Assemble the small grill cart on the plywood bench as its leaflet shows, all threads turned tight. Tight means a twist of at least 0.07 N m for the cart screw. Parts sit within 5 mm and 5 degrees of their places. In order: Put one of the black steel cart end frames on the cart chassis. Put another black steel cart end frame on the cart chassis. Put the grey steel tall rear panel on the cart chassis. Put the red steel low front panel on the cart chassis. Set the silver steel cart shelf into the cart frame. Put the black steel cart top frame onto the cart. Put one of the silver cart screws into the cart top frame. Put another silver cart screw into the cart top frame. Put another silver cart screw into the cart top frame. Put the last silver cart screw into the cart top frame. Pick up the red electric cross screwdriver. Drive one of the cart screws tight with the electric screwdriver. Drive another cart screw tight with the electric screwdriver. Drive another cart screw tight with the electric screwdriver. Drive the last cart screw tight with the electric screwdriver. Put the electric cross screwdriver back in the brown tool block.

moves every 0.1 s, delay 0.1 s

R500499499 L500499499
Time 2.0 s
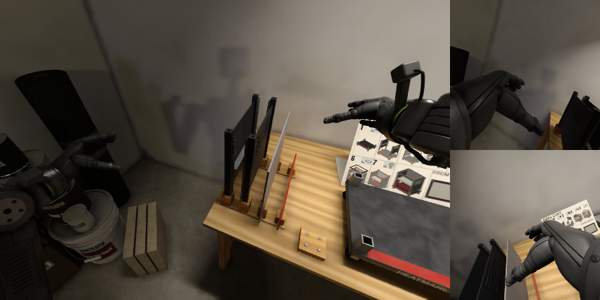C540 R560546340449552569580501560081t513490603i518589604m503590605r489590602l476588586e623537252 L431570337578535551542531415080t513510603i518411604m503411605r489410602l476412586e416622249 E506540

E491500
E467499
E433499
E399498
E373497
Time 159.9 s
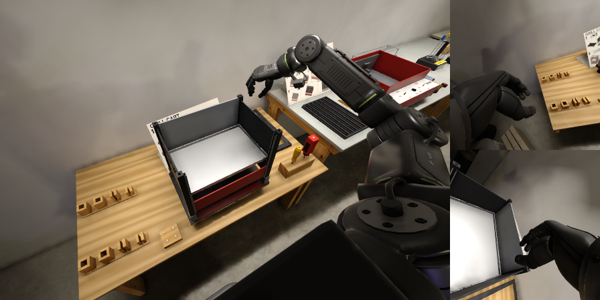C548 R524585393485597521404481520019t512522605i518559607m504549602r490551601l477554592e590564320 L363603247525594524570500428022t513479604i518443605m503444605r490442602l477441592e405583158 E471549

Rt500476497i496520496m501495471r501489462l504483464
Rm501500484l501494472
Rm500500493r500500491
Rm500500497l500500496
Rr500500498l500500498
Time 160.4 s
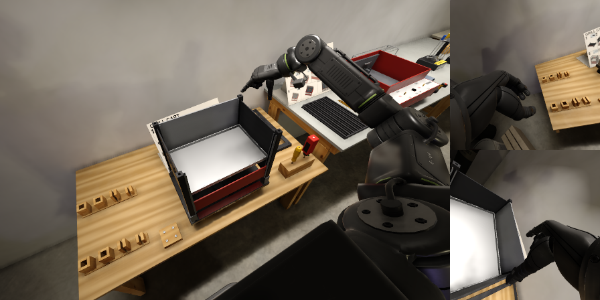C548 R524585393485597521404481520060t512490603i513587604m505537564r491533558l482533554e590564320 L363603247525594524570500428022t513479604i518443605m503444605r490442602l477441592e405583158 E471549

Rr500501498 B500497502
Rl501500498 B499491506
Rl501500498 B498483510
B497477514
Rl500500499 B497470518
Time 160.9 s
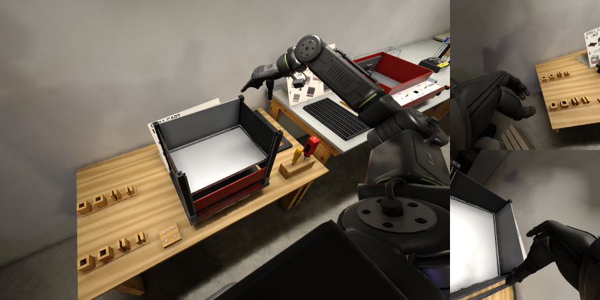C548 R525585393486597521404481520060t512489603i513588604m505537562r491534556l482533551e592564321 L364604247525594524570500428022t513479604i518443605m503444605r490442602l477441592e408583158 E471549

B497464522
R501500500 B496458526
B496453530
B496448533
B496443535
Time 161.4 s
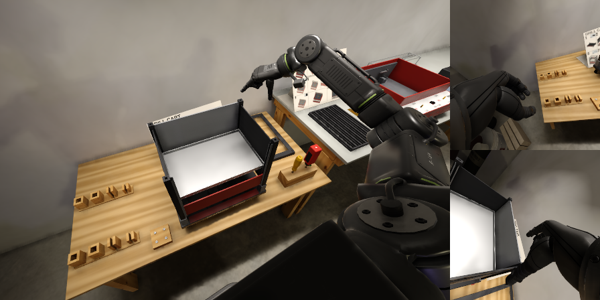C548 R524585393485597521404481520060t512489603i513588604m505537562r491534556l482533551e590565320 L363603247525594524570500428022t513479604i518443605m503444605r490442602l477441592e406583158 E471549

B495439537
B494436540
B494433542
B495431544
B495429544
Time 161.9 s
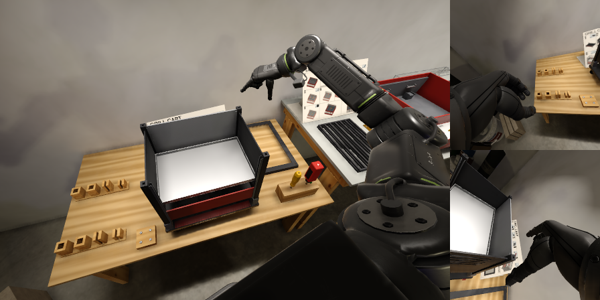C548 R524585393485597521404481520060t512489603i513588604m505537562r491534556l482533551e591565323 L363603247525594524570500428022t513479604i518443605m503444605r490442602l477441592e410583158 E471549

B495428545
B495427545
B495428545
B495429544
B495430543
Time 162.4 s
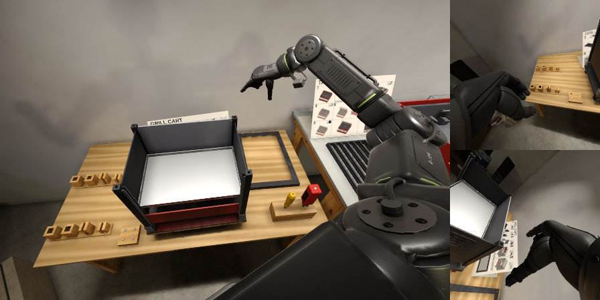C548 R524585393485597521404481520060t512489603i513588604m505537562r491534556l482533551e589565320 L363603247525594524570500428022t513479604i518443605m503444605r490442602l477441592e405583158 E471549

B495433542
B495436540
B495440538
B495443535
B495448532
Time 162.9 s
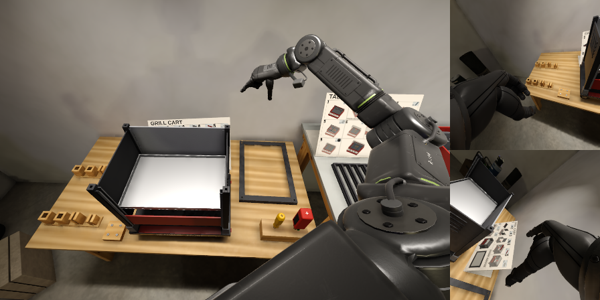C548 R524585393485597521404481520060t512489603i513588604m505537562r491534556l482533551e589565320 L363603247525594524570500429022t513479604i518443605m503444605r490442602l477441592e405583158 E471549

B496453529
B496459526
B497465522
B497472518
B498478514
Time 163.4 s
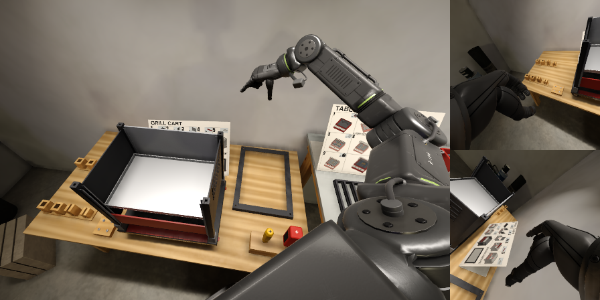C548 R524586393485597521404481520060t512489603i513588604m505537562r491534556l482533551e589565321 L363603247524594524570500428022t513479604i518443605m503444605r490442602l477441592e406583158 E471549

B498484510
B499491505
hold
hold
hold
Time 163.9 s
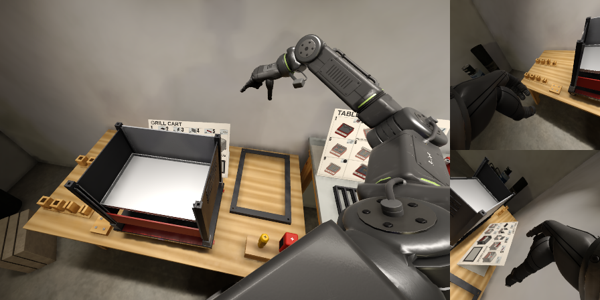C548 R524585393485597521404481520060t512489603i513588604m505537562r491534556l482533551e589565320 L363603247524594524570500429022t513479604i518443605m503444605r490442602l477441592e405583158 E471549

hold
hold
hold
R501501499 L501500499
R500504499e499505500 L500504499e499504500
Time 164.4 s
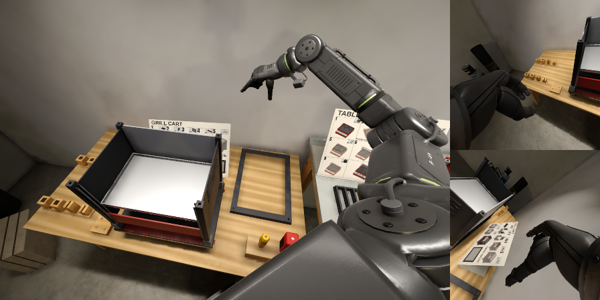C548 R524585393485597521404481520060t512489603i513588604m505537562r491534556l482533551e590564320 L363603247525594524570500428022t513479604i518443605m503444605r490442602l477441592e405583158 E471549

R500509499e499511500 L500510499e499510500
R500516499e499518501 L500517499e499518500
R501523499e500524500 L501523499e499524500
R501530499e500529500 L501529499e500529500
R501535499e500532499 L501535499e501532500
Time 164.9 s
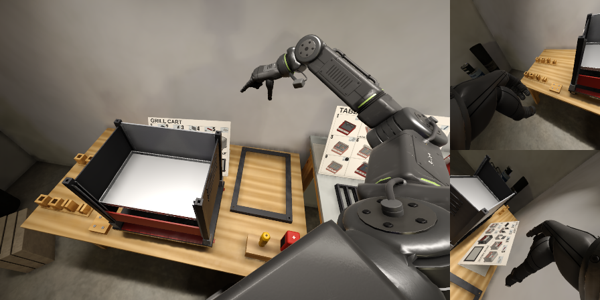C548 R524585393485597521404481520060t512489603i513588604m505537562r491534556l482533551e590564320 L363603247525594524570500429022t513479604i518443605m503444605r490442602l477441592e405583158 E471549

R500535499e500533499 L500536499e501532500
R500534499e500532500 L500535499e501532500
R500531499e500532500 L500532499e500531501
R501530499e500531500 L500530499e500530501
R501528499e500529500 L501528499e500529501
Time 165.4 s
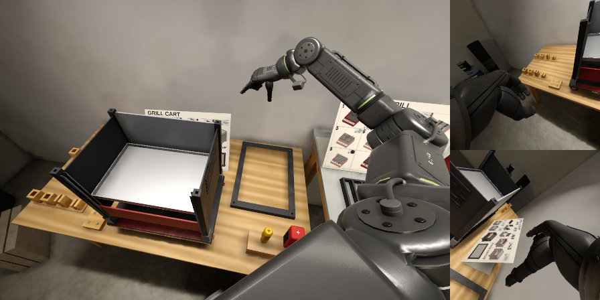C548 R524587393485597521404481520060t512489603i513588604m505537562r491534556l482533551e590565320 L363605247525594524570500428022t513479604i518443605m503444605r490442602l477441592e406584158 E471549

R501528499e500528500 L501528499e500528500
R500526499e500528500 L501527499e499528500
R500528499e499530500 L500529499e499529500
R500529499e499530500 L500528499e499529500
R500529499e499530500 L500528499e499529500
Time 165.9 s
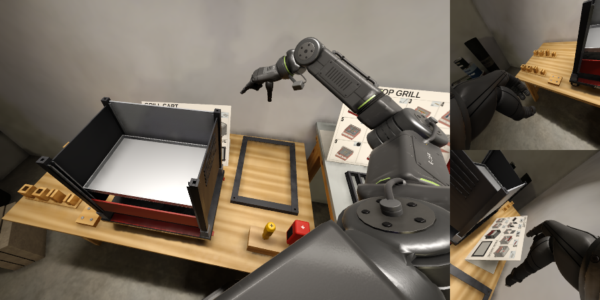C548 R524587393485597521404481520060t512489603i513588604m505537562r491534556l482533551e590565320 L363605247525594524570500428022t513479604i518443605m503444605r490442602l477441592e406584158 E471549

R501529499e500530500 L500528499e500529500
R501528499e500529500 L501528499e500529500
R501528499e500529500 L501529499e500529500
R500528499e500529500 L501529499e500529500
R500527499e499529500 L500527499e499529500
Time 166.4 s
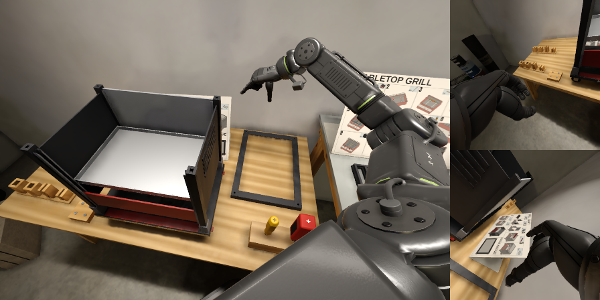C548 R524587393485597521404481520060t512489603i513588604m505537562r491534556l482533551e590565320 L363605247525594524570500428022t513479604i518443605m503444605r490442602l477441592e406584158 E471549

R500523499e499528501 L500524499e498528501
R500518499e499524501 L500518499e497523501
R501511499e499516501 L500511500e497515501
hold
hold
